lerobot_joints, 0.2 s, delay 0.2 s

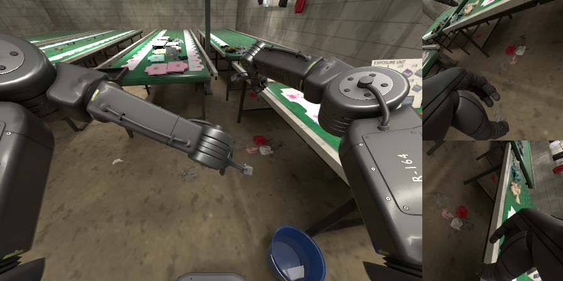R joints 112 12 -116 45 80 -74 37, 716 -204 203, -6 -37 -93, 98 -17 0, 20, tips 12 16 104, 12 62 105, 5 37 62, -8 34 56, -18 33 50. L joints 121 16 -112 125 68 -63 97, 414 -42 106, 0 0 -100, -94 34 0, 29, tips 12 -18 104, 20 -61 105, 6 -60 105, -8 -33 55, -18 -33 50. Torso joints 594. Base. Head 0 42. Camera 137 1 471, 74 0 -67, 0 -100 0
{"right_j1.pos": 111.5, "right_j2.pos": 12.1, "right_j3.pos": -116.2, "right_j4.pos": 45.1, "right_j5.pos": 80.1, "right_j6.pos": -73.7, "right_j7.pos": 36.5, "right_grip.pos": 25, "right_thumb_x.pos": 12.3, "right_thumb_y.pos": 16.5, "right_thumb_z.pos": 104.1, "right_index_x.pos": 12.3, "right_index_y.pos": 62.4, "right_index_z.pos": 104.9, "right_middle_x.pos": 5.3, "right_middle_y.pos": 36.5, "right_middle_z.pos": 62.4, "right_ring_x.pos": -8.4, "right_ring_y.pos": 33.6, "right_ring_z.pos": 55.5, "right_little_x.pos": -18.0, "right_little_y.pos": 32.8, "right_little_z.pos": 50.4, "left_j1.pos": 120.7, "left_j2.pos": 16.4, "left_j3.pos": -111.5, "left_j4.pos": 124.6, "left_j5.pos": 67.8, "left_j6.pos": -63.1, "left_j7.pos": 97.5, "left_grip.pos": 37, "left_thumb_x.pos": 12.3, "left_thumb_y.pos": -18.4, "left_thumb_z.pos": 104.4, "left_index_x.pos": 20.4, "left_index_y.pos": -60.6, "left_index_z.pos": 105.5, "left_middle_x.pos": 5.5, "left_middle_y.pos": -60.2, "left_middle_z.pos": 105.4, "left_ring_x.pos": -8.2, "left_ring_y.pos": -33.3, "left_ring_z.pos": 55.0, "left_little_x.pos": -18.0, "left_little_y.pos": -33.1, "left_little_z.pos": 50.2, "t1.pos": 593.8, "forward.pos": 0.0, "left.pos": 0.0, "turn_left.pos": 0.0, "pan.pos": 0.0, "tilt.pos": 41.9}

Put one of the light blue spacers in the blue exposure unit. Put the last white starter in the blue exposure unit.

{"right_j1.pos": 111.8, "right_j2.pos": 12.4, "right_j3.pos": -116.2, "right_j4.pos": 45.7, "right_j5.pos": 80.0, "right_j6.pos": -73.8, "right_j7.pos": 36.8, "right_grip.pos": 25, "right_thumb_x.pos": 12.2, "right_thumb_y.pos": 16.3, "right_thumb_z.pos": 104.1, "right_index_x.pos": 12.2, "right_index_y.pos": 62.5, "right_index_z.pos": 104.9, "right_middle_x.pos": 5.2, "right_middle_y.pos": 36.6, "right_middle_z.pos": 63.2, "right_ring_x.pos": -7.7, "right_ring_y.pos": 33.5, "right_ring_z.pos": 55.1, "right_little_x.pos": -17.7, "right_little_y.pos": 32.8, "right_little_z.pos": 50.7, "left_j1.pos": 120.8, "left_j2.pos": 16.4, "left_j3.pos": -111.5, "left_j4.pos": 124.8, "left_j5.pos": 67.8, "left_j6.pos": -63.2, "left_j7.pos": 97.7, "left_grip.pos": 36, "left_thumb_x.pos": 12.4, "left_thumb_y.pos": -17.9, "left_thumb_z.pos": 104.2, "left_index_x.pos": 20.6, "left_index_y.pos": -60.8, "left_index_z.pos": 105.5, "left_middle_x.pos": 5.5, "left_middle_y.pos": -60.1, "left_middle_z.pos": 105.4, "left_ring_x.pos": -8.5, "left_ring_y.pos": -32.9, "left_ring_z.pos": 54.2, "left_little_x.pos": -17.6, "left_little_y.pos": -33.1, "left_little_z.pos": 50.0, "t1.pos": 593.8, "forward.pos": 98.3, "left.pos": 26.9, "turn_left.pos": -5.4, "pan.pos": -0.1, "tilt.pos": 41.9}
